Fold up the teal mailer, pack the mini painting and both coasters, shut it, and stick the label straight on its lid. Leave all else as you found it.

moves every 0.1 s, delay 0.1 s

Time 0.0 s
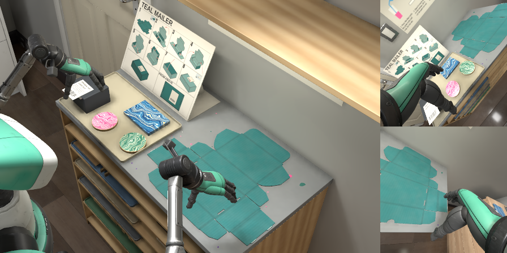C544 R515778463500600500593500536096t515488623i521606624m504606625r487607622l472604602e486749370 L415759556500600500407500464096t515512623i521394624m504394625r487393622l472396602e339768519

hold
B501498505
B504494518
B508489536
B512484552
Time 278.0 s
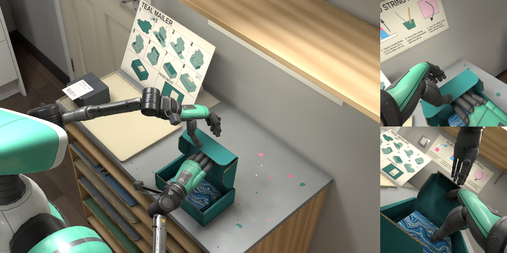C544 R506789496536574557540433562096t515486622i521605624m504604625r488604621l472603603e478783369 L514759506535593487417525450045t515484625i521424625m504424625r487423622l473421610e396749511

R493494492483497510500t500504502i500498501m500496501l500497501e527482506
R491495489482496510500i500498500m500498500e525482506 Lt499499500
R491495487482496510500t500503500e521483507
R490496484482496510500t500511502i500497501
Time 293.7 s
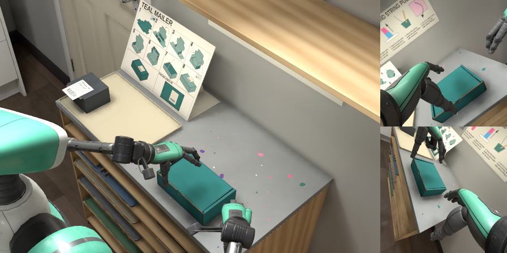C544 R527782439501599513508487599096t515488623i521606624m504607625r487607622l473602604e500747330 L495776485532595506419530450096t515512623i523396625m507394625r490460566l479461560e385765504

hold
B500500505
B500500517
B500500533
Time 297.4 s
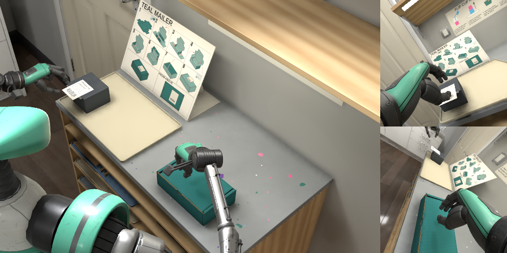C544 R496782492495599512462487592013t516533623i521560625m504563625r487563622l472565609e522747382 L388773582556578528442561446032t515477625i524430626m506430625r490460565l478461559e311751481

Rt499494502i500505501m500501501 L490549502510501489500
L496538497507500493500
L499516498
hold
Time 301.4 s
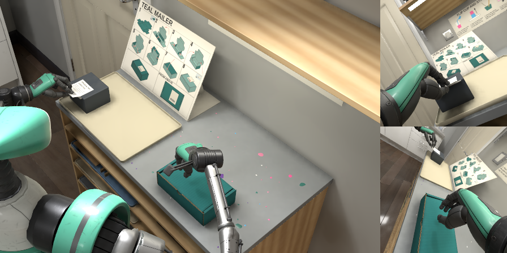C544 R497782492495599512462487592014t515533624i521562625m504562625r487563622l472565609e522747382 L391789593567566535449574456000t515461624i524452625m507448624r490459557l479459552e335761487

L491476494499500502500i499503499r499499499l500499499
L492471493498500502500
L493462493496501504500
L493459492495501506500
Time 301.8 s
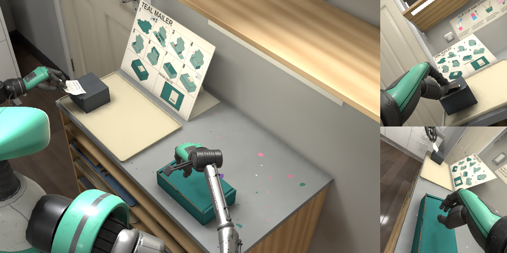C544 R496782492495599512462487592014t515533624i521562625m504562625r487563622l472565609e522747382 L388779590565568534448572454000t514460624i524452625m507447625r490458556l478458551e325759485

L494470495496500504500
L497489497498500502500
hold
hold
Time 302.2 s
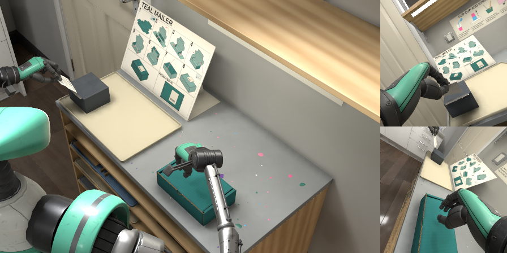C544 R496782492495599512462487592014t515533624i521562625m504562625r487563622l472565609e522747382 L386770588561573530443567451000t515460624i524451625m507447625r490458556l478458551e317753484

L500499500
hold
B500500497
L500500500 B500500487
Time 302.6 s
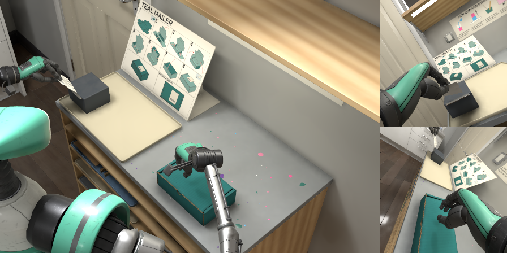C544 R497782492495599512462487592014t515533624i521562625m504562625r487563622l472565609e522747382 L386770588561573530443567452000t515460624i524451625m507447625r490458556l478458551e317753484

B500500471
B500500455
B500500442
B500500433
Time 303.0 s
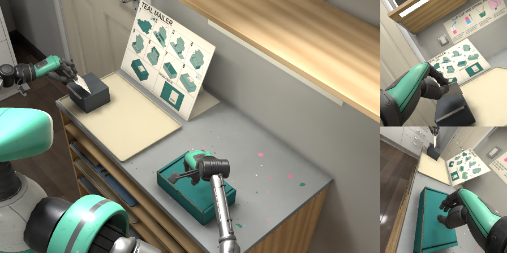C544 R504782483496599513471487595014t515533624i521562625m504562626r487563622l472565609e521747374 L403770589564573524439567457000t515460624i524451625m507447625r490458556l478458551e324753490

B500500427
B500500424
B500500425
B500500430
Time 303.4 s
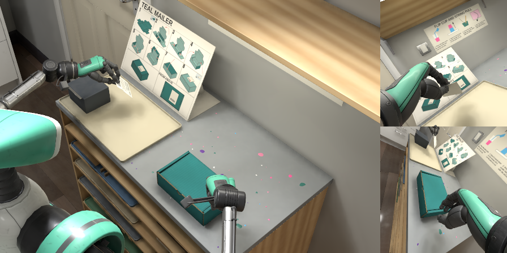C544 R519782460499599513491487599014t515533624i521562625m504562625r487563622l472565609e512747350 L442770585567573511432567471000t515460624i524451625m507447625r490458556l478458551e343753504

B500500440
B500500452
B500500466
B500500482
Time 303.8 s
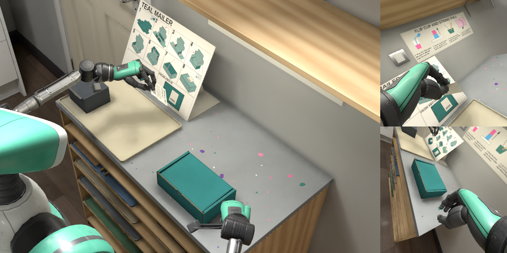C544 R527782440501599514507486599014t515533624i521562625m504562625r487563622l472565609e502747332 L470770576568573500428567482000t515460624i524451625m507447625r490458556l478458551e361753513

hold
hold
L509498480496499505500
L519497459491498510500
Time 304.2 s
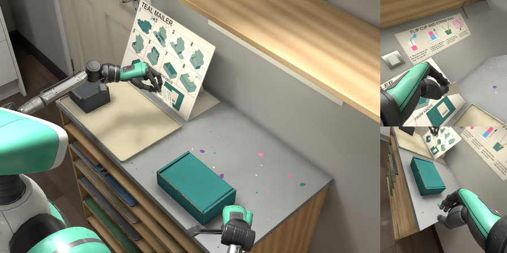C544 R527782438501599513509487599014t515533624i521562625m504562625r487563622l472565609e499747329 L474770574568574498427566483000t515460624i524451625m507447625r490458556l478458551e365753514

L525497447489497512500
L524497447489497512500
L524497447489498512500t504487495r500499500
L523498448489497511500
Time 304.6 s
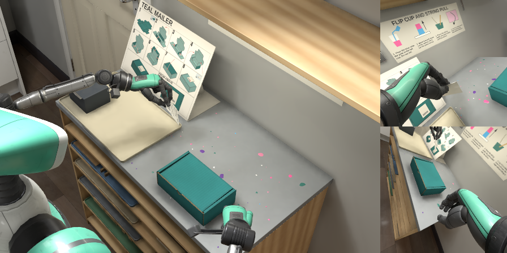C544 R527782438501599513509487599014t515533624i521562625m504562626r487563622l472565609e499747329 L483769553555583489418550471000t515460624i524451625m507447625r490458556l478458551e360746517

L523499448491495508500
L521500449494492505500
L518501452499489500500
L516502456503487496500
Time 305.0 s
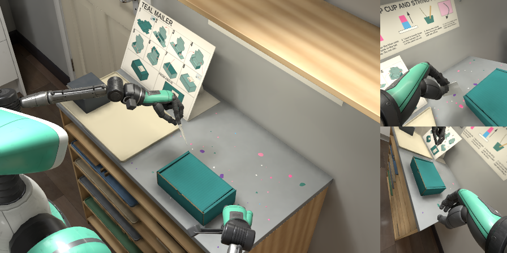C544 R527782438501599513509487599014t515533624i521562625m504562626r487563622l472565609e499747329 L491770532547587484417538459000t515460624i524451625m507447625r490457556l478458551e364742518

R502499513500498501500 L516503456505485493500
R506497534499495502500 L518503454505483492500
R509495550498492503500 L519503453505482492500e527546472
R510494555498491503500 L520504453506482492500e533544467
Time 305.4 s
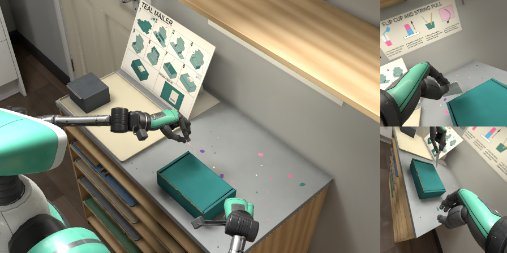C544 R528782446498599512505488599014t515533624i521562625m504562626r487563622l472565609e501752336 L499770514557582501431548446000t515460624i524451625m507447625r490457556l478458551e369755513

R506497555498492502500 L519504452506482492500e537540462
R502501553499494501500 L518504450506482492500e540536458
R497506551 L514507457507485492500e532528461
R493511550500499500500 L508513469507489492500e518520469
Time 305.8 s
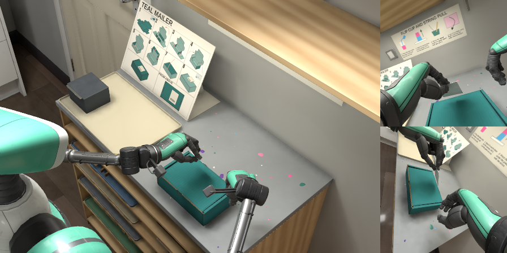C544 R530781468494599509494491599014t515533624i521562625m504562626r487563622l472565609e506756363 L507771495563574522452560436000t515460624i524451625m507447625r490457556l478458551e383771499

R492511539 L502519482507494491500e503514480
R495506520 L498523491508498491500
L495522494507500492500
L494516494506500494500
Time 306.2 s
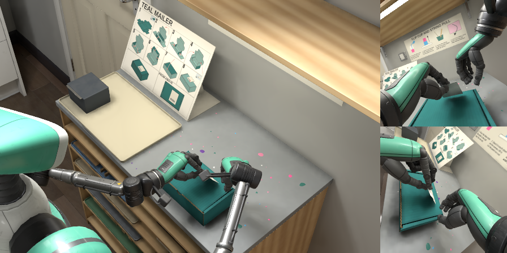C544 R528785481493599509494491599014t515533624i521562625m504562626r487563622l472565609e505756377 L508779489570563534465571439000t515460624i524451625m507447625r490457556l478458551e386778489

L493513494505500495500
L494512495505500495500
L494513495505500494500
L494512496505500494500
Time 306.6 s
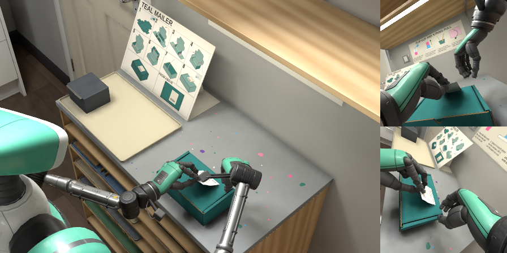C544 R528785481494599509494491599014t515533624i521562625m504562626r487563622l472565609e505756377 L505784487574555538471578445000t515460624i524451625m507447625r490457556l478458551e383780487

L495513496505500494500
L495513496505500494500
L497509496504500496500
L498504498
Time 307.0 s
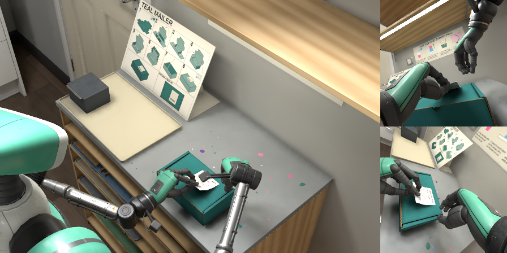C544 R528785481494599509494490599014t515533624i521562625m504562626r487563622l472565609e505756376 L503789485579546541477584450000t515460624i524451625m507447625r490457556l478458551e381781486

hold
hold
L500500500
hold
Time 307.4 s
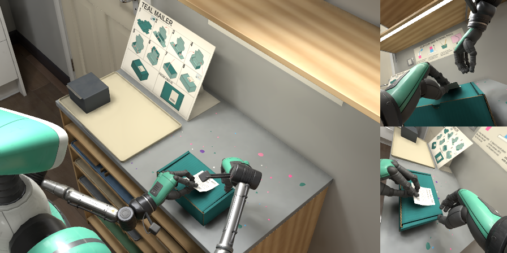C544 R528785481494599509494490599014t515533624i521562625m504562626r487563622l472565609e505756376 L503789485579545542478584451000t515460624i524451625m507447625r490457556l478458551e381781485

hold
R500499499
L501500499
hold
hold
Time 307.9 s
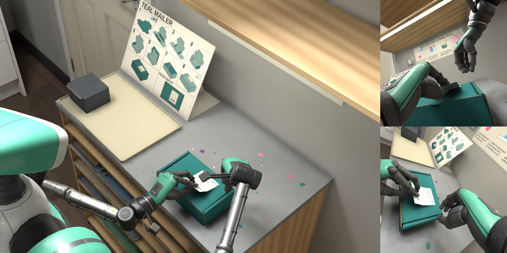C544 R528785481494599509494490599014t515533624i521562625m504562626r487563622l472565609e505756376 L503789485579545542478584451000t515460624i524451625m507447625r490457556l478458551e381781485

hold
R487503515
R475506530
R469509537
